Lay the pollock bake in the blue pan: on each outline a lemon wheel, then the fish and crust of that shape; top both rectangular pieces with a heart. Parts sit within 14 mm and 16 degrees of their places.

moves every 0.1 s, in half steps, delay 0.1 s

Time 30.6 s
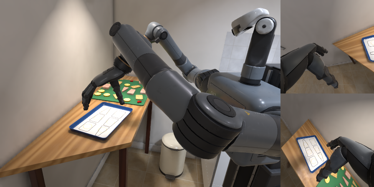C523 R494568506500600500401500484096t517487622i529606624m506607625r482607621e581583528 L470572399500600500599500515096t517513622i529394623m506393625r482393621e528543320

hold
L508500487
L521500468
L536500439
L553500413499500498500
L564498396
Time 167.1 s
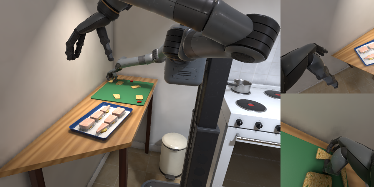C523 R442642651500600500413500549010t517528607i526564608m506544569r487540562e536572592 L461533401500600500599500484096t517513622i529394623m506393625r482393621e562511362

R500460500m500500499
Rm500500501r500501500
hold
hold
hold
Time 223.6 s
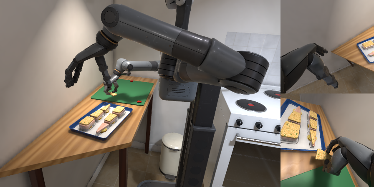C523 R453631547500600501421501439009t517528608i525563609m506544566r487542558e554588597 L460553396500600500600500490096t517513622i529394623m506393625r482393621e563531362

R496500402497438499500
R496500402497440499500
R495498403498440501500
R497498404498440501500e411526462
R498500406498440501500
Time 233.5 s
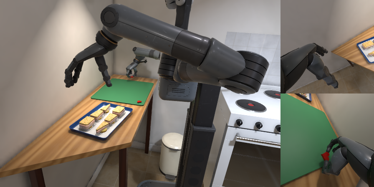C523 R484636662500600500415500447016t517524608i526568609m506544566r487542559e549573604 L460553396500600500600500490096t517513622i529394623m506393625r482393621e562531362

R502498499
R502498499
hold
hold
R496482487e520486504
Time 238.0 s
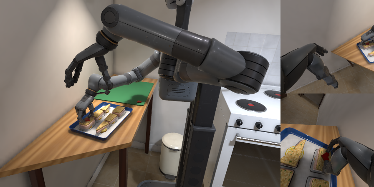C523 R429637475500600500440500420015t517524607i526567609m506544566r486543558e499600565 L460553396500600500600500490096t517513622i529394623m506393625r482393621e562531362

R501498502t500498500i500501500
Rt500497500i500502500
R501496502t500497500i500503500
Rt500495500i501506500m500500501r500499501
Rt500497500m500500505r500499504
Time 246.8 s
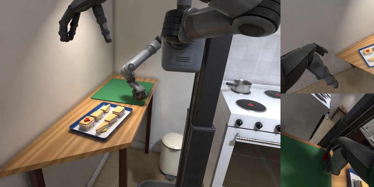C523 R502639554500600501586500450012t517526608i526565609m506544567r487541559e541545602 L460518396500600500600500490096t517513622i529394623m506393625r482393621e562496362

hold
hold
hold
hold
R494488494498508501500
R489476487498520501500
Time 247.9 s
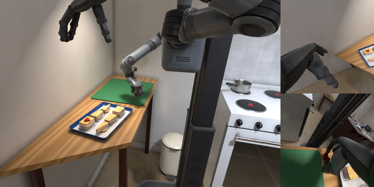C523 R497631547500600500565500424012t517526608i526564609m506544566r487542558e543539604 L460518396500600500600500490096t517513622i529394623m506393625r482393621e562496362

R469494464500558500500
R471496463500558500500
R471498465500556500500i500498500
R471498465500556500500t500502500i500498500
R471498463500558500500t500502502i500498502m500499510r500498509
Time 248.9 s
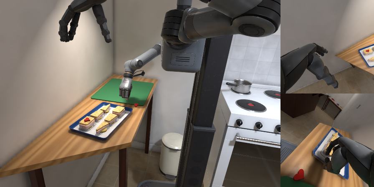C523 R482629529500600500468500405000t517534608i525555609m506544575r487540567e553546601 L460518396500600500600500490096t517513622i529394623m506393625r482393621e562496362

Rt500504500
R501500504500502500500t500499500i501506500
R513500513506508498500t500492500i501512500
R525500523509514497500t500486500i502517500
R534500531511518496500t500483500i502518500
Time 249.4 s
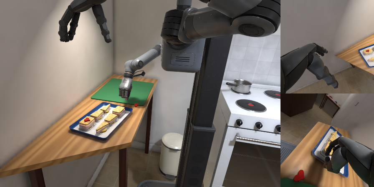C523 R482629530501600501464501407000t517535608i525557609m506544575r487540567e555546601 L460518396500600500600500490096t517513622i529394623m506393625r482393621e562496362

R536500532511520496500i501513500
R537502534513520496500t500492500
R535506535514520497500
R532516532514518497500i500501500
R527526525511514496500
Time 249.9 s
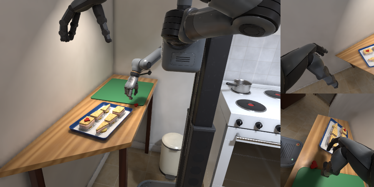C523 R492630539505599512448512415025t517518608i527575609m506544575r487540567e566541601 L460518396500600500600500490096t517513622i529394623m506393625r482393621e562496362

R516532516511510496500
R509532508511506496500
R503522501508502497500
hold
R500500500
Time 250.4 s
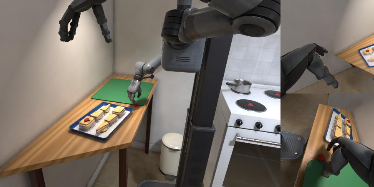C523 R496637543509597520442522422026t517517608i527575609m506544575r487540567e571545597 L460518396500600500600500490096t517513622i529394623m506393625r482393621e562496362

hold
hold
hold
R503518501
R503534503500498500500
R503538501
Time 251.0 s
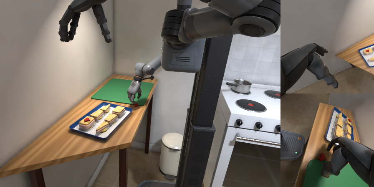C523 R496640543509597521442522422026t517517608i527575609m506544575r487540567e571546596 L460518396500600500600500490096t517513622i529394623m506393625r482393621e562496362

R500532500
R502524499
R502518499
R500512500
R500508500
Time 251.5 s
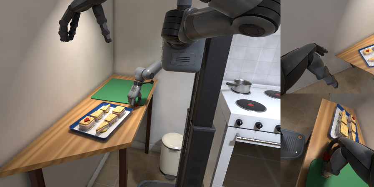C523 R497647543509597521442522421026t517517608i527575609m506544575r487540567e571551594 L460518396500600500600500490096t517513622i529394623m506393625r482393621e562496362

hold
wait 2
R500502500
R500504500
R500504500
hold
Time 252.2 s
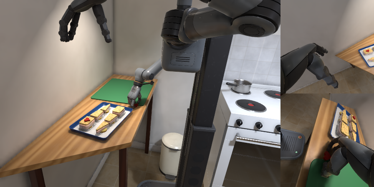C523 R496648543509597521442522421026t517517608i527575609m506544575r487540567e571551594 L460518396500600500600500490096t517513622i529394623m506393625r482393621e562496362

hold
Rt500505500i500496501
hold
Ri500495500
Rt500503500i500495500
Ri500495500
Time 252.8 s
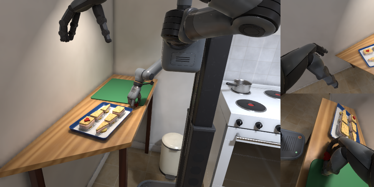C523 R496648543509597521442522421019t517522608i526570609m506544575r487540567e571552594 L460518396500600500600500490096t517513622i529394623m506393625r482393621e562496362

Ri500500501
Rt500499499i500499499r500500499
Rt500501499i500497498m500500497r500500497
hold
R498498501t501504499i500496499m500500497r500500497
R500492500m500500497r500500497
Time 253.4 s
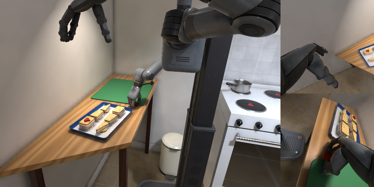C523 R497648543509597521442522421017t517523607i526568608m506544573r487541564e571552594 L460518396500600500600500490096t517513622i529394623m506393625r482393621e562496362

R500484500t500503499m500500497r500500497
R500474500492500503500i500496499m500500497r500500497
R501462502482500508500m500500497r500500497
R500454506476500510500
R502452506472500511500m500500497r500501498
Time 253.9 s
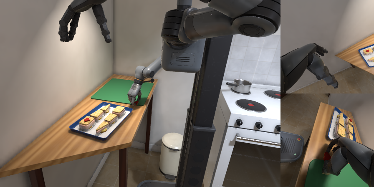C523 R496643543506599515442516420015t517524607i526568609m506544568r487541560e571546597 L460518396500600500600500490096t517513622i529394623m506393625r482393621e562496362

R501464504478502510500t501502500i500495499
R499482503
hold
Rr500501500
Rt500501500i500497499m500500501r500500501
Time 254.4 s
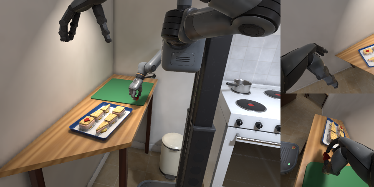C523 R496635543500600500441500419014t517525608i526566609m506544565r487542558e569533602 L460518396500600500600500490096t517513622i529394623m506393625r482393621e562496362

Ri500497498m500500502r500500502
R501500504
R502500518m500500502r500500502
R504502537
R503506547498498501500
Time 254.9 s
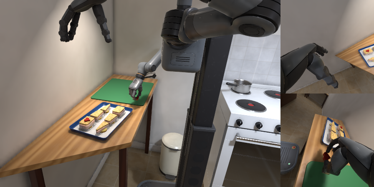C523 R497635545500600500441500419014t517525608i526567609m506544567r487542560e569532602 L460518396500600500600500490096t517513622i529394623m506393625r482393621e562496362

R503512552
R502526544500500500500
R501540529
R502542512e501534496
R501532504e508534493
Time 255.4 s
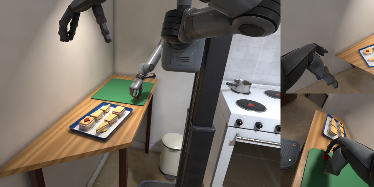C523 R497641556500600499442500419014t517525608i526567609m506544568r487542561e560525606 L460518396500600500600500490096t517513622i529394623m506393625r482393621e562496362

R503522501e507522496
R500512500e501512497
R500506500e502504499
Re504504499
Re502502499
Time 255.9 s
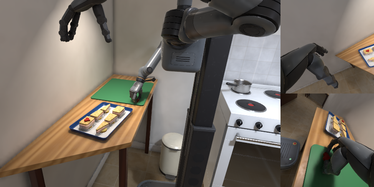C523 R497646557500600499442499419014t517524608i526566608m506544568r487542561e560530605 L460518396500600500600500490096t517513622i529394623m506393625r482393621e562496362

hold
Rt501502499i500496500r500500499
Ri500497500m500500499
Rt500501500i500499500m500500499
Rt500499500i500501500m500500501r500500501
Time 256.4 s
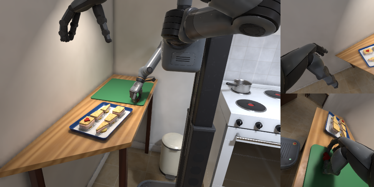C523 R497646557500600499442499419014t517524608i526566608m506544568r487542560e560530605 L460518396500600500600500490096t517513622i529394623m506393625r482393621e562496362

Rt500498500i500502500m500500501r500500501
Rt500498500i500502500
Rt500497500i500503500
Rt500494500i500506500m500500501r500500501
Rt500496499m500500503r500499503
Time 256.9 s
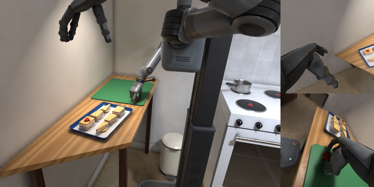C523 R497646557500600499442500419018t517522608i526569608m506544568r487542561e561530605 L460518396500600500600500490096t517513622i529394623m506393625r482393621e562496362

Rm500500505r500499504
Rr500499504
Rm500500503
R500502500m500500502r500500502
R500504500r500500501
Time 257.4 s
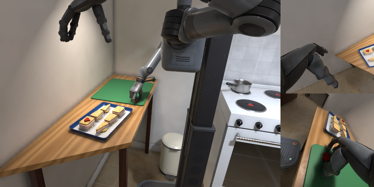C523 R498646557500600499442500419024t517518607i526574608m506544573r487540566e561530605 L460518396500600500600500490096t517513622i529394623m506393625r482393621e562496362

R500506500
R500506500
hold
Rt501500501i500501501
hold
hold
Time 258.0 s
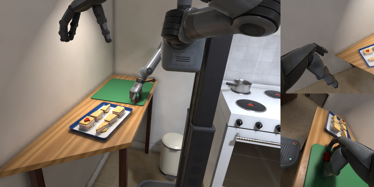C523 R497647557500600499442500419024t517518607i526574608m506544575r487540566e560531605 L460518396500600500600500490096t517513622i529394623m506393625r482393621e562496362

R504504501500498500500
R507504502500494500500e487492504
Re487492504
R503506503i500501501
Rt500499501
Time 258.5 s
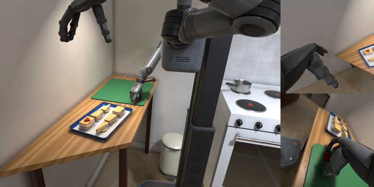C523 R498647557500600499444499417024t518519607i527574609m506544575r487540566e558530605 L460518396500600500600500490096t517513622i529394623m506393625r482393621e562496362

hold
Rt500502501i500498501
Rt500505500i500495500
hold
Ri500495500
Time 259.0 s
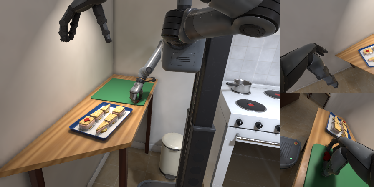C523 R498647557500600499444499417020t517521607i526572609m506544575r487540566e558530605 L460518396500600500600500490096t517513622i529394623m506393625r482393621e562496362

Ri500495500
hold
Rt500499500i500499500
Rt500501500i500498499m500500497r500500497
R503504501
R503500501t500503500i500497499m500500497r500500497
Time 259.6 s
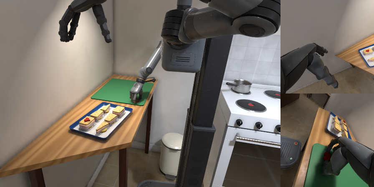C523 R498647557500600499444500417017t517522607i526568608m506544573r487541565e558530605 L460518396500600500600500490096t517513622i529394623m506393625r482393621e562496362

R501496502t500503500m500500497r500500497
R500488500i500497500m500500497r500500497
R499476498t501501500i500498500m500500497r500500497
R499456498r500501498
R500446500r500501500
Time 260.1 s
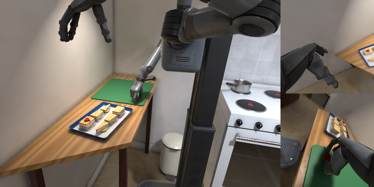C523 R498643557500600500444500417016t517524608i526568609m506544569r487541560e558527606 L460518396500600500600500490096t517513622i529394623m506393625r482393621e562496362

R500462500t500501499
hold
hold
hold
R496488495500490500500
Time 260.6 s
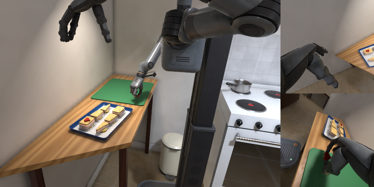C523 R498637557500600500444500417016t517524607i526568609m506544568r487542561e557519607 L460518396500600500600500490096t517513622i529394623m506393625r482393621e562496362

R492478490503478501500
R488476483503462501500
R485482473500450500500
R481484468497442499500
R481490468499440498500
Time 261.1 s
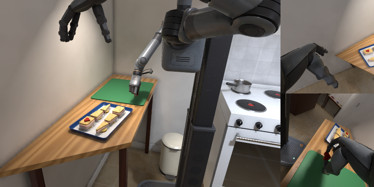C523 R496632552499600500472500404016t517524607i526568609m506544568r487542561e551517607 L460518396500600500600500490096t517513622i529394623m506393625r482393621e562496362

R482492470500440500500i500497499
R482494470500440500500
R483496468500438500500t500503500i500495499m500500499r500500499
R482496466500438500500t500503499m500500498r500500498
R481498468500440500500
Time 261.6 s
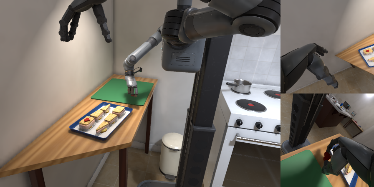C523 R491630544499600500529500404016t517524608i526567609m506544568r487542560e544531606 L460518396500600500600500490096t517513622i529394623m506393625r482393621e562496362

R482498470499440498500
R483498468499440498500m500500499r500501499
R483500468500440500500
R483500470501440502500
R483500468500440500500
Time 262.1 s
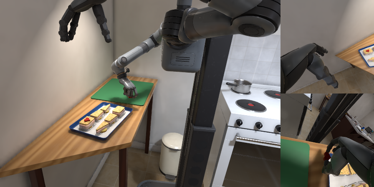C523 R486630536500600500575500434015t517524607i526567609m506544566r487542558e529545600 L460518396500600500600500490096t517513622i529394623m506393625r482393621e562496362

R483500468500440500500
R483500470500438500500
R483500470500440500500
R483502470501440502500
R483502470501440502500e443510456
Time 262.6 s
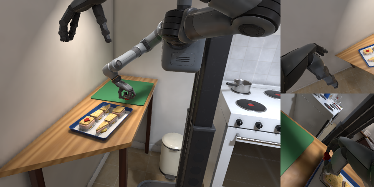C523 R481630528500600500599500485015t517524607i526567609m506544566r487543558e513552590 L460518396500600500600500490096t517513622i529394623m506393625r482393621e562496362

R483502468500440500500
R481502468500440500500
R483502468498440501500e447494455
R483504470499440503500e438478455
R483504470501440502500e436468454
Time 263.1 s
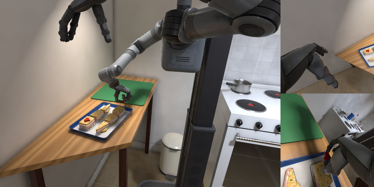C523 R476631519500600500591500541015t517524607i526567609m506544566r487543558e499554577 L460518396500600500600500490096t517513622i529394623m506393625r482393621e562496362

R484506472500442500500e444470452
R485508473500446500500e450470453
R488510477498454501500e465480459
R490514482498462501500
R494524489500478500500t501502499
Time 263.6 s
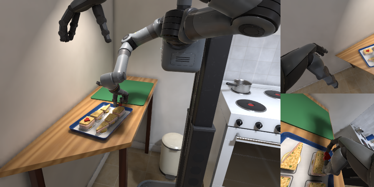C523 R472632513500600500563500577015t517524607i526567609m506544566r487543558e485547565 L460518396500600500600500490096t517513622i529394623m506393625r482393621e562496362

R499532496501490502500t501501500i500497499m500500501r500499501
R500526500m500500502r500499502
R500514500
R502506499m500500502
hold
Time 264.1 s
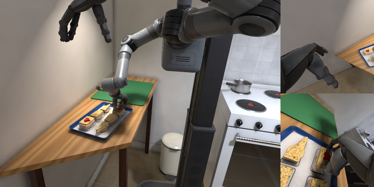C523 R471638511499600500555500584015t517524608i526567609m506544567r487542560e484549561 L460518396500600500600500490096t517513622i529394623m506393625r482393621e562496362

hold
Rt500502499
hold
R500500500t500501500i500499500
Rt500499500i500501500
R500498500t500498500i500501500
Rt500497500i500502500
R501496502t500497500i500503500
R501490502t501494500i501507500m500500501r500500501
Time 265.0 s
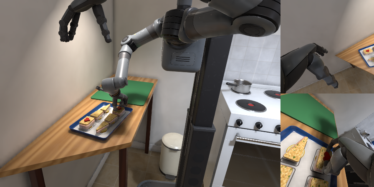C523 R471638511499600500555500584018t517522608i526569609m506544568r487542560e484549561 L460518396500600500600500490096t517513622i529394623m506393625r482393621e563496362

R500470500t500490504i501511503m500500504r500499504e490478508
R500446500t500486511i501514511m500500505r500499505e478452510
R497416499t499486514i501516515e471426514
R495392497t500484511i501514511m500500503r500500503e471412514
R489376493499502498500t500483505i501515505e474404511
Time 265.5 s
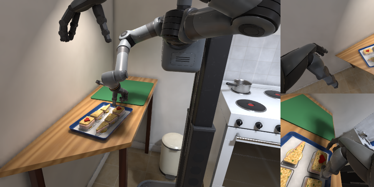C523 R471627511499600500555501584042t517507618i527587620m506544573r487541565e480539563 L460518396500600500600500490096t517513622i529394623m506393625r482393621e562496362

R480370486501504497500t500485500i501511501e477404499
R464380470501508497500i501509499e473400477
R449402454501512497500e474424454
R436440441502516499500e476464443 Le500498500
R430478437500516500500e479496437
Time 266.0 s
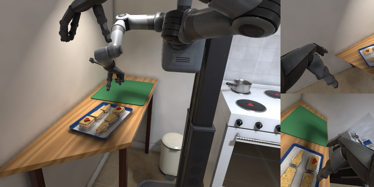C523 R464595505500600500559500581070t517488622i529604624m506544575r487541566e474515561 L460518396500600500600500490096t517513622i529394623m506393625r482393621e562496362

R442500446499514498500 Le497508499
R452498459500512500500
R474500479
hold
hold
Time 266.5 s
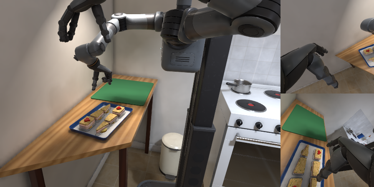C523 R450593493500600501568499573071t517487622i529605624m506544575r487541566e470515547 L459518396500600500600500490096t517513622i529394623m506393625r482393621e562496362

hold
hold
hold
hold
hold
